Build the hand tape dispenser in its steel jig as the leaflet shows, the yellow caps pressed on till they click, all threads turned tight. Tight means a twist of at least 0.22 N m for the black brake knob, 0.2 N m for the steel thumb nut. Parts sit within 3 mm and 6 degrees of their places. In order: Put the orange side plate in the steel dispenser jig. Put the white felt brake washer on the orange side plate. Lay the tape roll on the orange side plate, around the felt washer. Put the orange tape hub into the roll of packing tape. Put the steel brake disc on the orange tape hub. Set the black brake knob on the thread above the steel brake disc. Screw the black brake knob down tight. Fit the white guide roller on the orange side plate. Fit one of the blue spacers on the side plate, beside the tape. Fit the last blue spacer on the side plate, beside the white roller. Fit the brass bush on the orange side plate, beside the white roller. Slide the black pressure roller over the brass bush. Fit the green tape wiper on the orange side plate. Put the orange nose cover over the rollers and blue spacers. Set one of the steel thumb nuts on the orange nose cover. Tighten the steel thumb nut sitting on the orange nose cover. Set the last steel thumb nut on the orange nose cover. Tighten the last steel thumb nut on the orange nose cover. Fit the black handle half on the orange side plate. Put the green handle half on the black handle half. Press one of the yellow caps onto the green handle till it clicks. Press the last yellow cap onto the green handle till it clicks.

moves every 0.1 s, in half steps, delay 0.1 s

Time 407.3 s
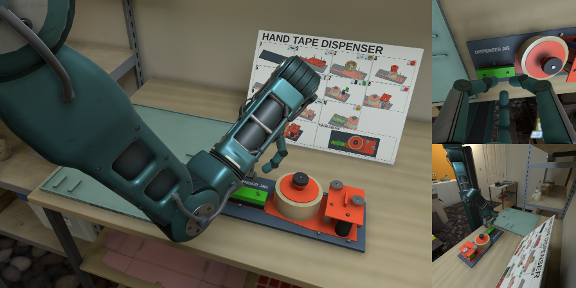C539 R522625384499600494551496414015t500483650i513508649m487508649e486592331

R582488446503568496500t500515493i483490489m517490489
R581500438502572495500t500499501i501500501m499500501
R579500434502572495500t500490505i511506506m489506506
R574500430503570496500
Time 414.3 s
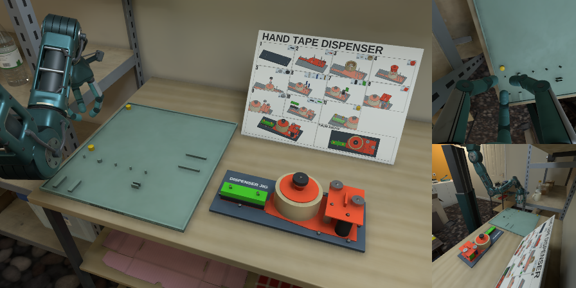C539 R413622435500600500548500412024t500479653i517510652m482510652e420593360

hold
hold
hold
hold
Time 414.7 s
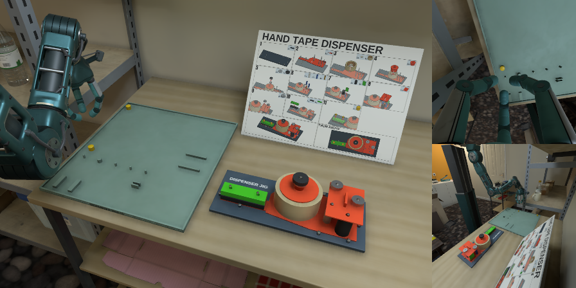C539 R413622435500600500548500412024t500479653i517510652m482510652e420593360

hold
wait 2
R500514500
R500530500
R498550497500502500500
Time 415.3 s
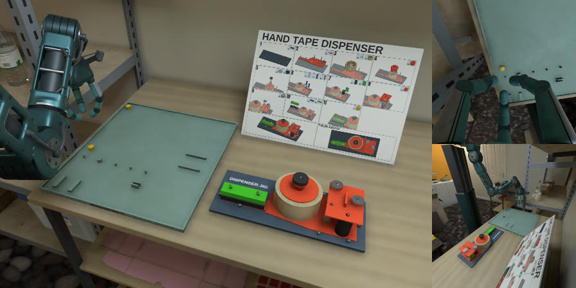C539 R413623435500600500548500412024t500479653i517510652m482510652e420593360

R495562497500504500500
R491562495500508500500
R487554493502512499500
R489542496
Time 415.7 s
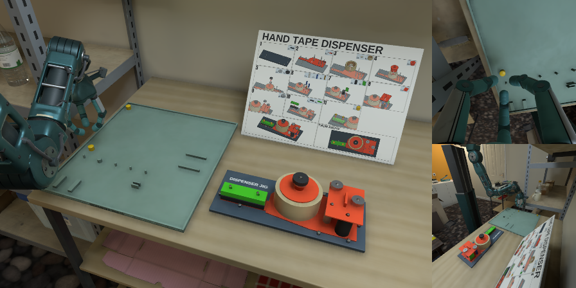C539 R412635434500600499545499411024t500479653i517510652m482510652e419595355

R496532498500504500500
R500520500
R500510500
R500504500
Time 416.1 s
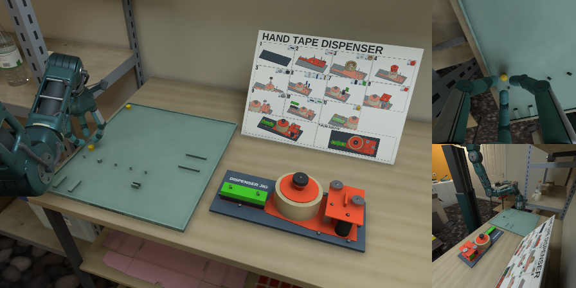C539 R411642434500600499542499409024t500479653i517510652m482510652e418596353

hold
hold
R500508500503500500500
R501518502
